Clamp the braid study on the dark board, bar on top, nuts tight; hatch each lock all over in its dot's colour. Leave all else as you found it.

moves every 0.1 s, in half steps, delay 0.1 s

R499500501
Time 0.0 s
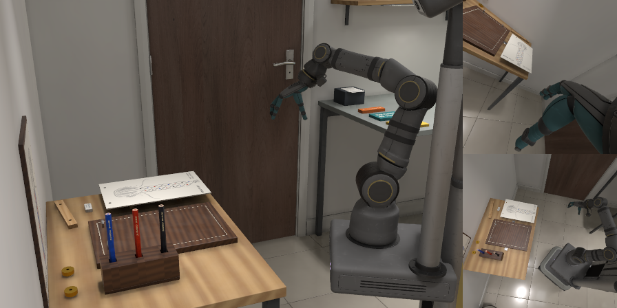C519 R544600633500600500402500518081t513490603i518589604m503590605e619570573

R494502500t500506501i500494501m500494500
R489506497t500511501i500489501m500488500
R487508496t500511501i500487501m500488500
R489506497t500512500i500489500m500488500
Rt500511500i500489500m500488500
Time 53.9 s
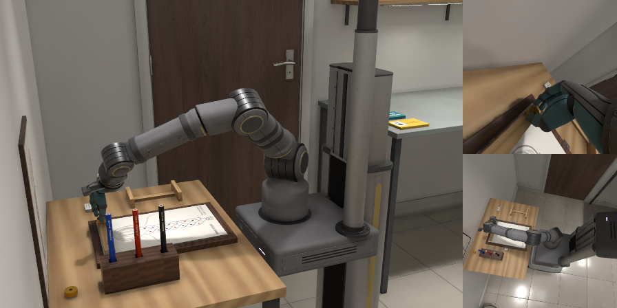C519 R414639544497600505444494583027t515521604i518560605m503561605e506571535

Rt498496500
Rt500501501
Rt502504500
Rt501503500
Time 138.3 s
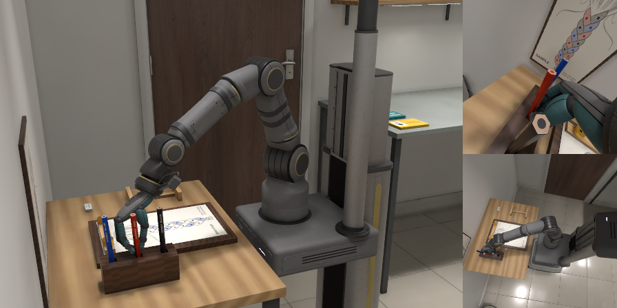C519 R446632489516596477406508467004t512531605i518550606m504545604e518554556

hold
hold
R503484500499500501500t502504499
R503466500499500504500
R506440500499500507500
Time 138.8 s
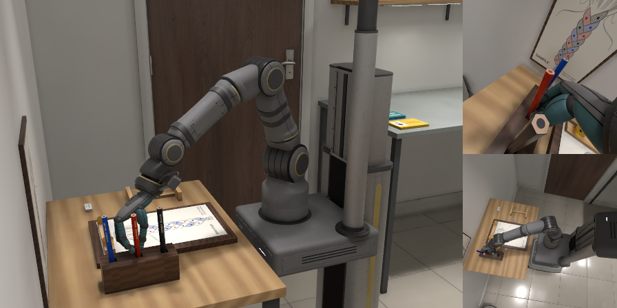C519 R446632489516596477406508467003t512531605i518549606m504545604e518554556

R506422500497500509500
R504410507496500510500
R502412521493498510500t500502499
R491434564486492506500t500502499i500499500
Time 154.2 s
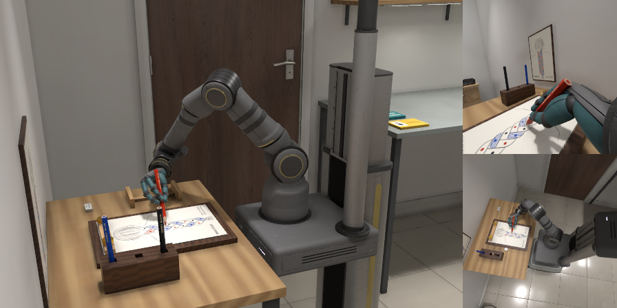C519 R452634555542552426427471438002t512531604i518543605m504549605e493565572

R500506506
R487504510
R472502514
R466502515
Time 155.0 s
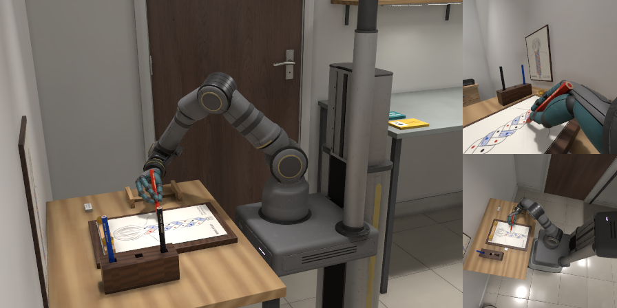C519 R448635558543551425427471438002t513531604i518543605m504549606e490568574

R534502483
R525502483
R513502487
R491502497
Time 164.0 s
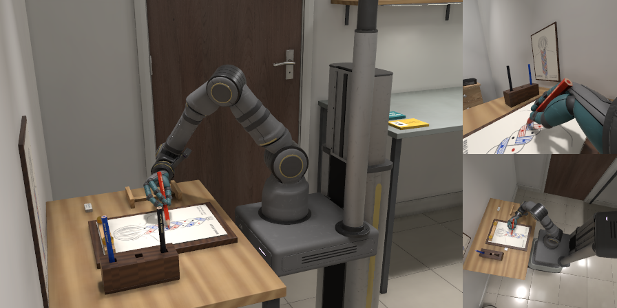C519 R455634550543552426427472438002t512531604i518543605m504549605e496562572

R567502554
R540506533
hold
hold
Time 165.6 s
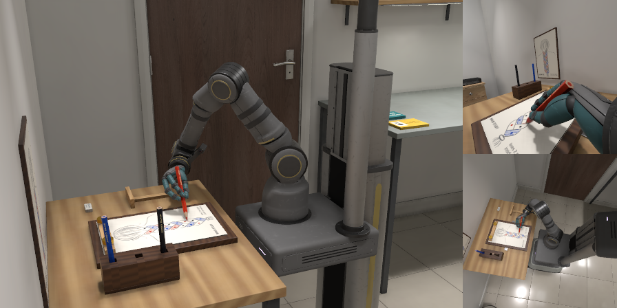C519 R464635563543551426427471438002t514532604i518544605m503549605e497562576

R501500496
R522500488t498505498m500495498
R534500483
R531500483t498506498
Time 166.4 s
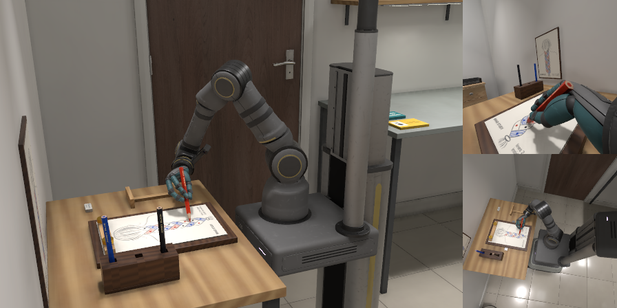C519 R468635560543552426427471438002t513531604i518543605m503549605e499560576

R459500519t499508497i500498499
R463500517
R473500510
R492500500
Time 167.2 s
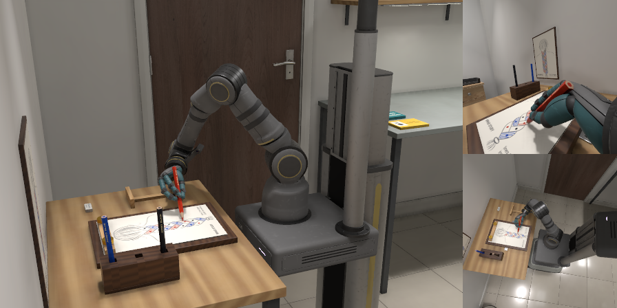C519 R464635562543552426427471438002t513531604i518543605m503549605e496563576

R522500483
R500500494
R480500506
R465500516
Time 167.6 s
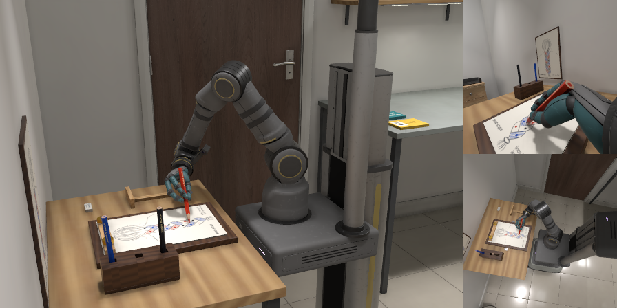C519 R467635559543552426427471438002t513531604i518543605m503549605e499560575

R455500520
R459500519
R470500510
R492500500
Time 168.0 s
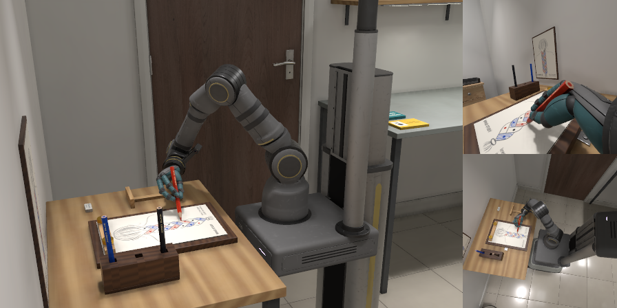C519 R461635562543552426427472438002t513531604i518543605m503549605e495563576

R515500490
R534500483
R546500478
R541500478
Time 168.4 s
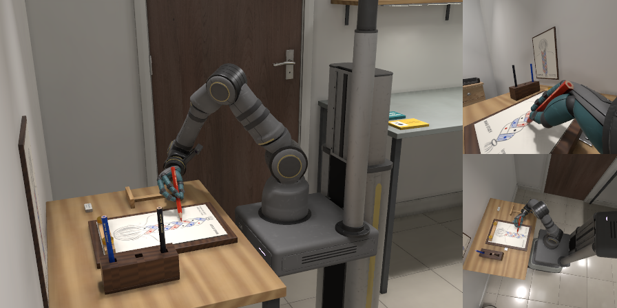C519 R462635561543552426427471438002t513531604i518543605m503549605e496563576

R525500483
R501500493
R477500506
R462500516
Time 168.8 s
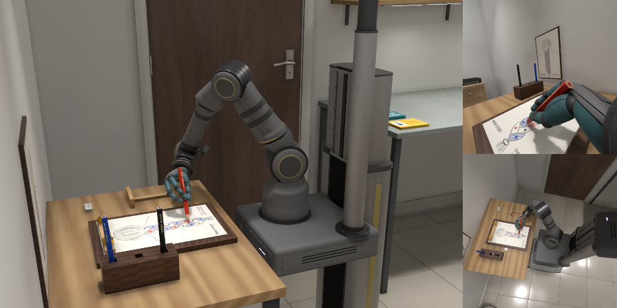C519 R467635559543552426427471438002t513531604i518543605m503549605e499560575

R452500523
R456498519
R468492507t498508498i499499500
R507486498
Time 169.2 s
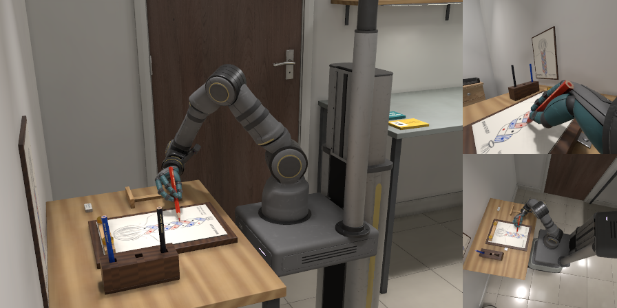C519 R460635562543552426427472438002t513531604i518543605m503549605e495563576

R564482492
R599488493
R598498495e551468499
R571506496
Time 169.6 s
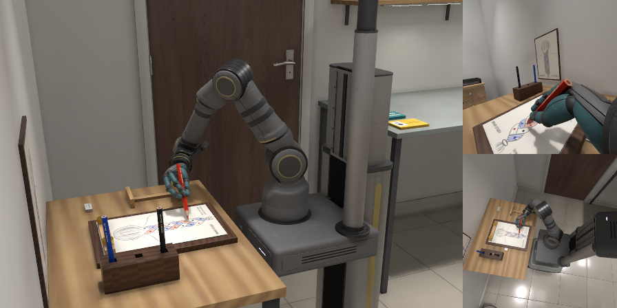C519 R469632561542552426427471438002t513532604i517544605m503549605e500560576

hold
hold
hold
R500500500
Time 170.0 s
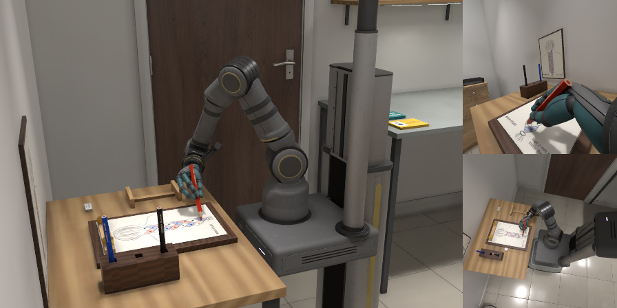C519 R475633560542552426427471438002t513532604i517544605m503549605e504557576

hold
R500502500
R501506504
R504508507
R504508507
R501506501
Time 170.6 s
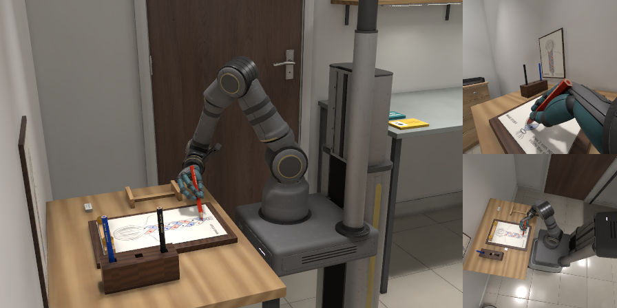C519 R476634561543552426427472438002t513532604i517544605m503549605e503558576

R494504486
R486502472
R481500468
R483500475
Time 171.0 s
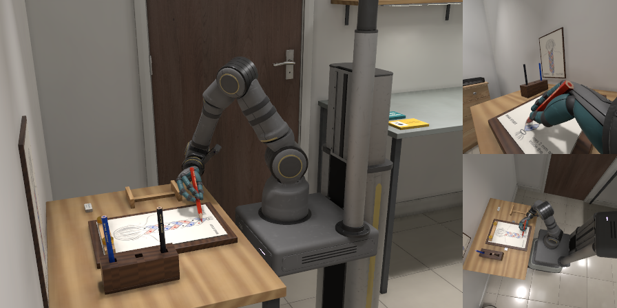C519 R475635559543551426427471438002t513532604i517544605m503549605e503558576

R493500493
R504500513
R513500530
R516500535
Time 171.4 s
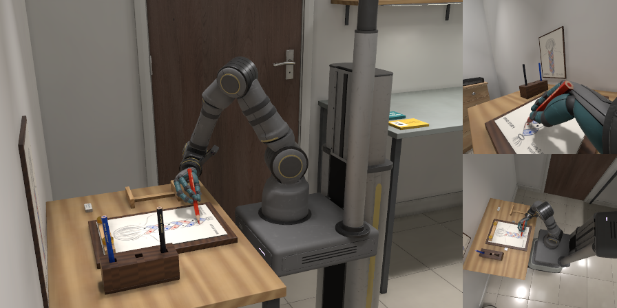C519 R474635558543552426427471438002t513532604i517544605m503549605e503558575

R509500528
R502500516
R491500494
R486502478
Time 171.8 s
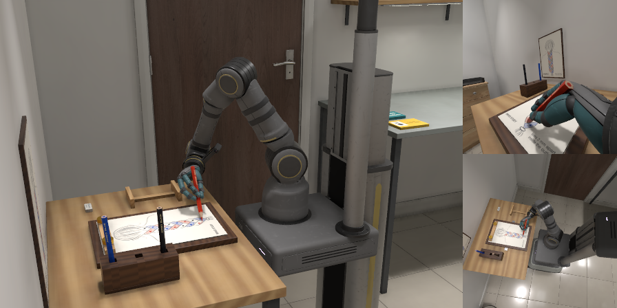C519 R476635562542552426427471438002t513532604i517544605m503549605e502558577

R481500465
R480500461
R483500469
R487502482
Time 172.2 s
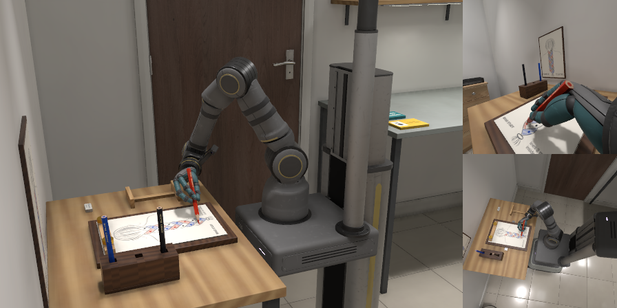C519 R473635557543552426427472438002t513532604i517544605m503549605e503558575

R499500504
R509500523
R517500537
R520500542m500494498
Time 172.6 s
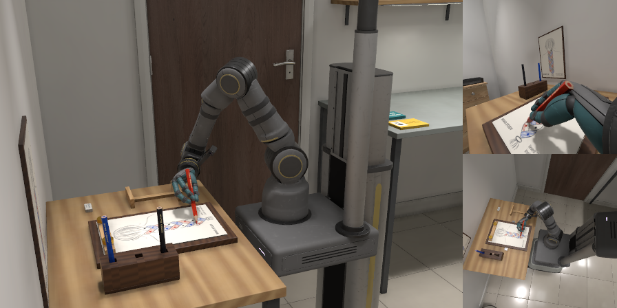C519 R473635558543552426427471438002t513532604i517544605m503549605e503558575

R512500534
R502500518
R491502494
R483502475
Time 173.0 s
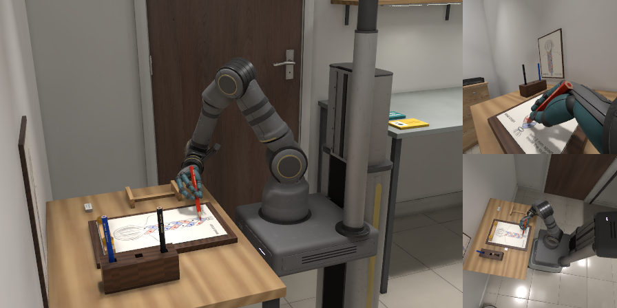C519 R475635563543552426427471438002t513532604i517544605m503549605e502559577

R480500461
R478500456
R481500465
R487502482
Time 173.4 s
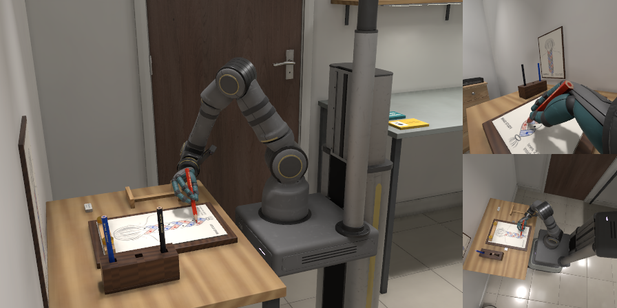C519 R472635557543552426427471438002t513532604i517544605m503549605e502558575

R500500506
R512500525
R519500541
R522500544
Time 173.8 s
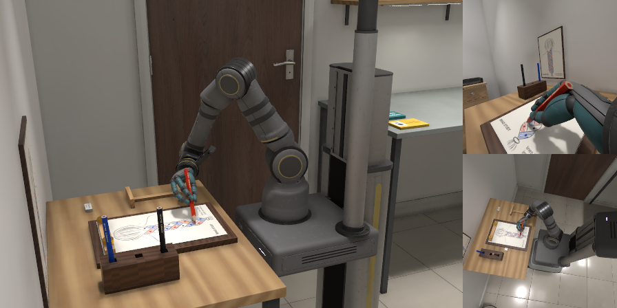C519 R472635558543552426427471438002t513532604i517544605m503549605e502558575

R513500535
R503500520
R490500496e493504490
R481500473m501493497
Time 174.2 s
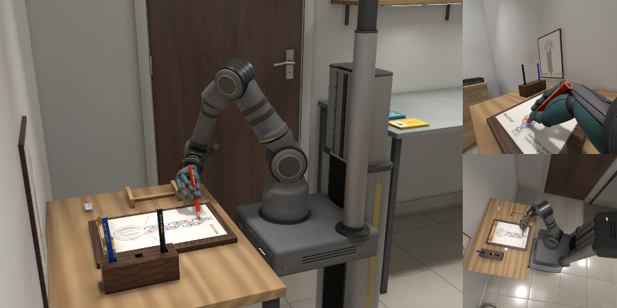C519 R474635563542551426427471438002t513532604i517544605m503549605e501559577

R477500458
R477500452
R480496461
R484490473
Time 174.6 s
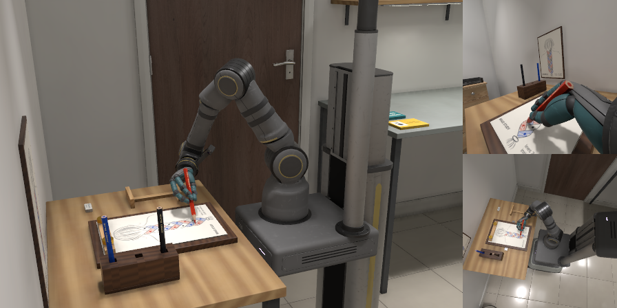C519 R471635558543552426427472438002t513532604i517544605m503549605e501559575

R480484489
R475484503
R475492509
R480504509
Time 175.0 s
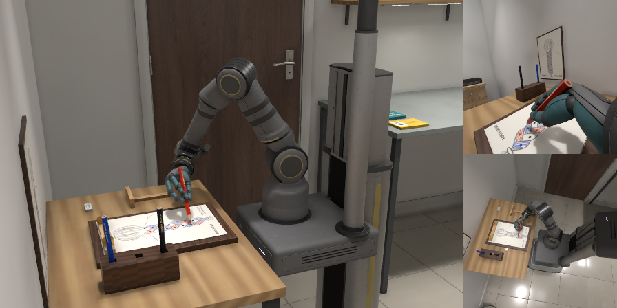C519 R468633555543552426427472438002t513532604i517544605m503549605e502558574

R489508503
hold
R497502500
hold
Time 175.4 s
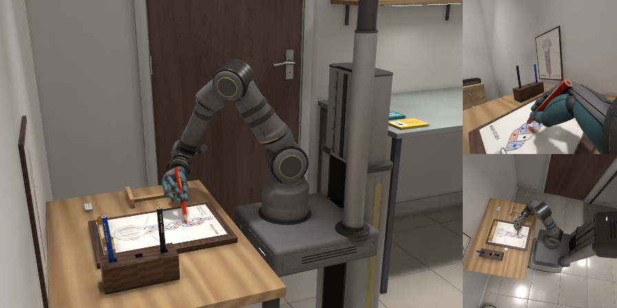C519 R466633556543552426427472438002t513532604i517544605m503549605e500559574

hold
R501478496506504500500
R500456486513508501500
R491432458527516504500
R479422424537522505500
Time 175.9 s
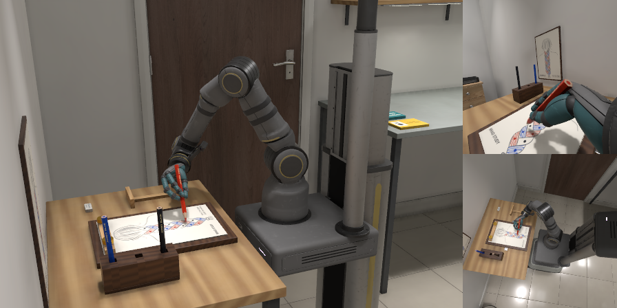C519 R466630555541555427425474439002t513532604i517544605m503549605e504557574

R465428390544526507500
R453440368547528506500
R444454356547528506500
R440460349547530506500
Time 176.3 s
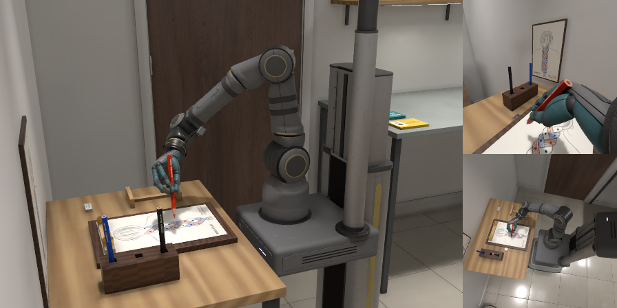C519 R460620538531572438419486444002t513532604i517544605m503549605e528550576

R439464348547530506500
R440466344547528509500
R444470342544528509500
R456476342541526509500
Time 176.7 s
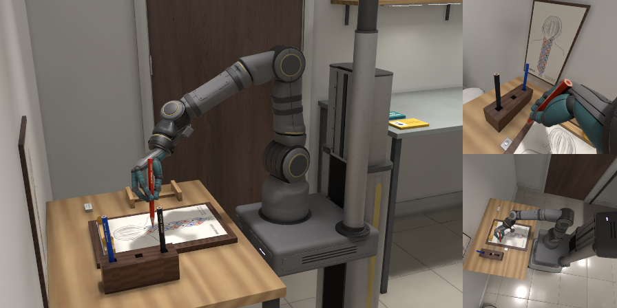C519 R451615516520587455411497454002t513532604i517544605m503549605e533549575

R475486350534522508500
R496498367527518507500
R507516404520512505500
R509530439
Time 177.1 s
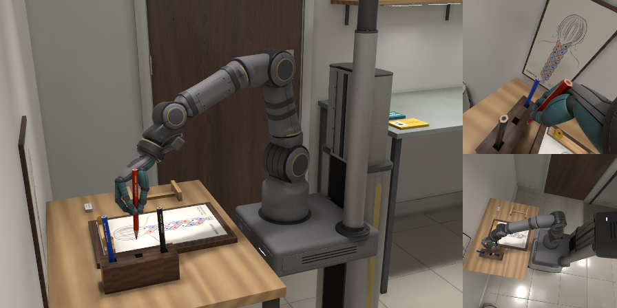C519 R447613493513595471406502465002t513532604i517544605m503549605e525551566

R505528472
hold
R499508499500502500500
hold
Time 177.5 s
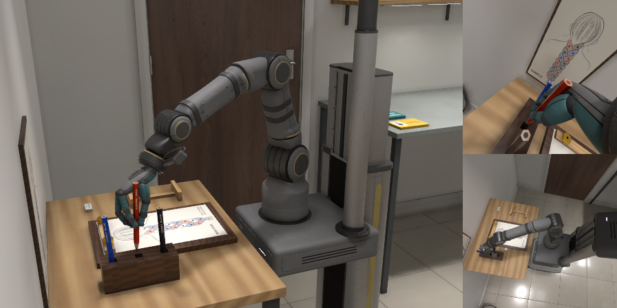C519 R448617488511596474406502467002t513532604i517544605m503549605e523552562

hold
hold
hold
R503510503
R506524503500500497500
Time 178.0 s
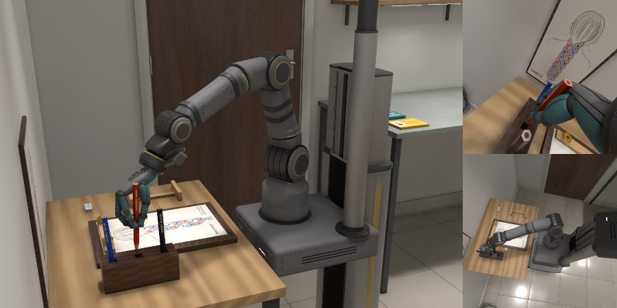C519 R448618488511596474405502467002t513532604i517544605m503549605e523552562

R503542503500500494500
R499554501500500492500
R493560502500500492500
R493558502500500492500t499506498m501495498
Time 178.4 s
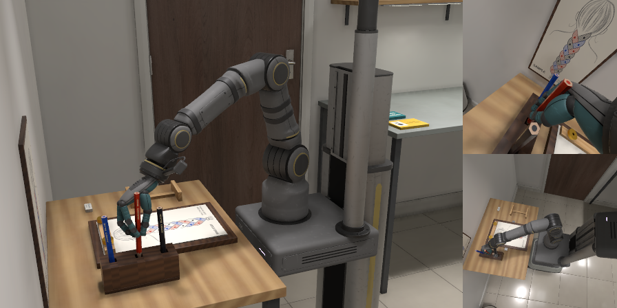C519 R448624488513596474406504467002t513532604i517544605m503549605e521552561

R494548500t500502499i500499500m500498499
R497536500t500499500i500501500m500501500
Rt500499500i500502500
Rt500498500i500503500m500502500
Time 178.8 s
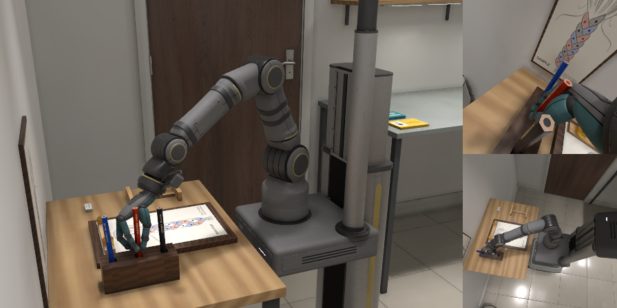C519 R448632488516595474406507467004t513530605i517544605m503550605e518554558

Rt500498500i500503500m500503500
Rt500495500i500507500m500506500
R499500501t500494500i500509500m500506500
Rm500502500
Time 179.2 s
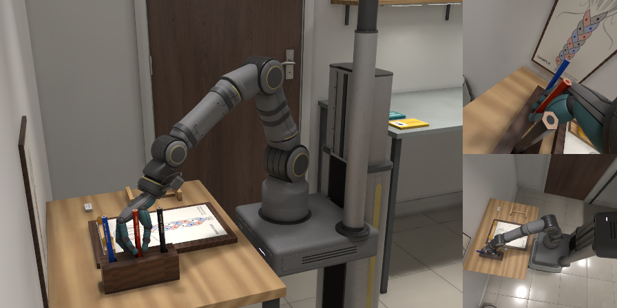C519 R448632488516595474406507467012t513527605i517549605m503554605e517554558

hold
hold
hold
R496498513t500496500i500504500m500504500
R490496527
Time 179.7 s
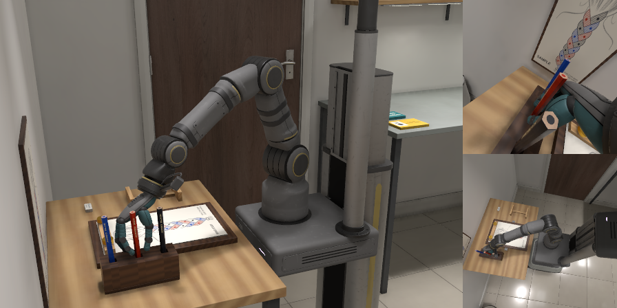C519 R448632488516595474406507467020t513523605i517555605m503555605e517554558

R487492554
R490490571503500500500t500498500i500502500
R515490576507500504500
R546492564513500510500
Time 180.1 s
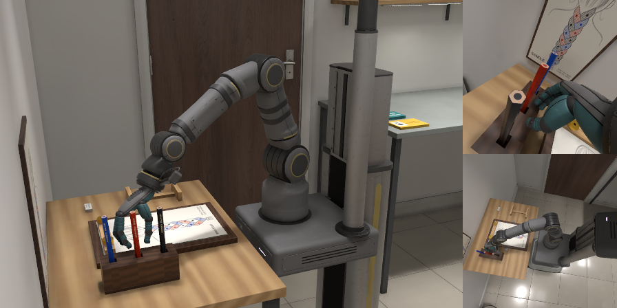C519 R446631496516595474406507468027t512520604i518559605m503559605e519553561

R567496532514500511500
R571500496511500511500
R556504465
R540506450t500503500i500497500m500497500
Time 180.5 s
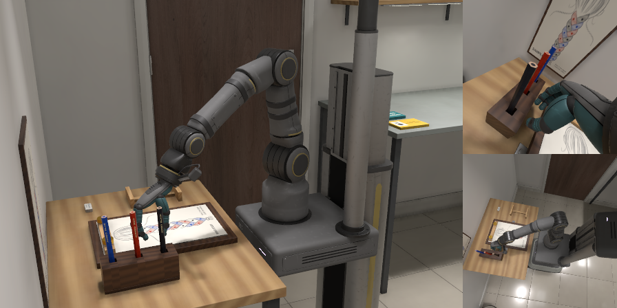C519 R454631501511597480405504468028t512519604i518560605m503559605e527550567

R525506452503500500500t500506500i500495500m500495500
R515506462i500495500m500495500
R507504476t500505500i500495500m500495500
Rt500504500i500495500m500495500
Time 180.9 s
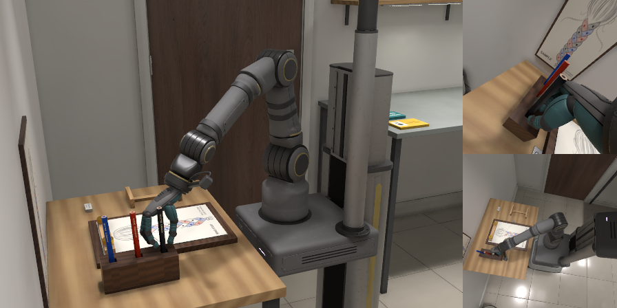C519 R460632493510598482405504468018t513524605i518555605m503555605e527551565

Rt500504500i500495500m500495500
Rt500504500i500495500m500494500
Rt500505500i500495500m500494500
Rt500505500i500494500m500494500
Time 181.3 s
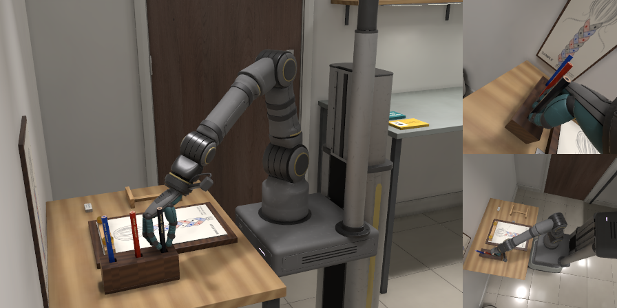C519 R460632492510598482405504468008t513528605i518550606m503548606e526551564

Rt500502499i500498499m500499499
Rt501506497i500496498m500499498
Rt501510496i500495497m501498498
hold
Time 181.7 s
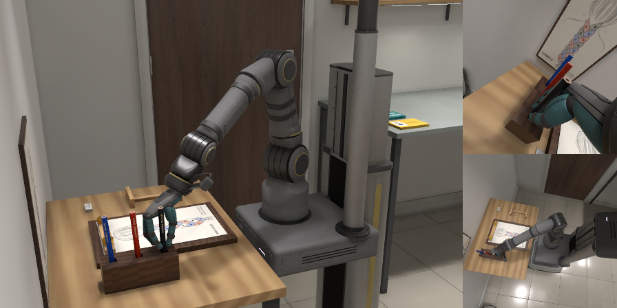C519 R460632492510598482405504468006t513529605i518548606m503547605e526551564

Rt501508498
Rt500506498i499496499
hold
hold
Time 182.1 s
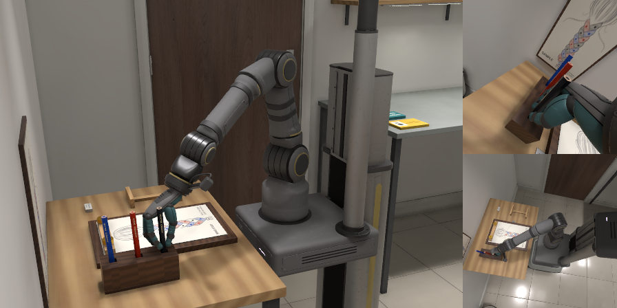C519 R460632492510598482405504468005t513530604i518548605m504547605e526551564

R501484501497500500500
R501466501496498501500
R501440504493498502500
R500422506492498503500
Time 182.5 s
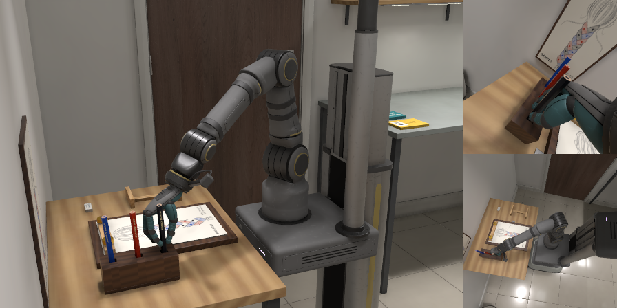C519 R460629492510598481405503468005t513530604i518548605m504547605e527551565

R499410513490500502500
R496412527486498500500
R482434567480492497500
R467462608472484495500
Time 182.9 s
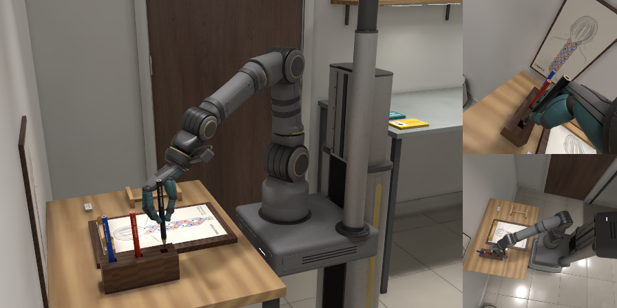C519 R460616494509597475406500467005t513530604i518548605m504547605e532550570

R456492636463478495500
R454508645456474493500t501508498i500495498
R452522646449472492500
R450530649445470491500
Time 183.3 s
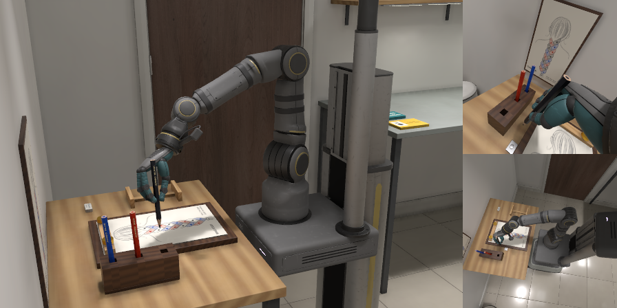C519 R455614514517590459410497457005t513530604i518548605m504547605e536550579

R443532653441468495500
R437532654439468497500
R438542641442470499500
R446562621445470496500
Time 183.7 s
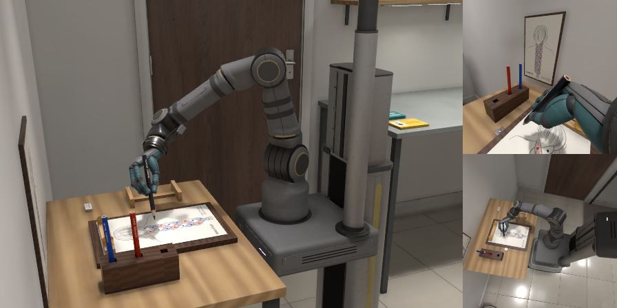C519 R447619537530572438418486444005t513530604i518548605m504547605e522551570

R463576590452474495500
R478578557463480495500e370590530
R490560527476488496500e427558535
hold
